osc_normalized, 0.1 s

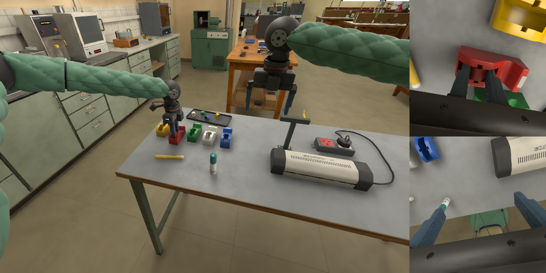R 721 -25 267, 0 0 -100, 0 -100 0, 110. L 796 353 48, 0 0 -100, 100 0 0, 24. Camera 149 26 547, 78 22 -59, 27 -96 0

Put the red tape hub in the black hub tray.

[0.000, 0.000, 0.000, 0.000, 0.000, 0.000, -1.00, -0.001, 0.000, 0.025, 0.000, 0.000, 0.000, 0.65]
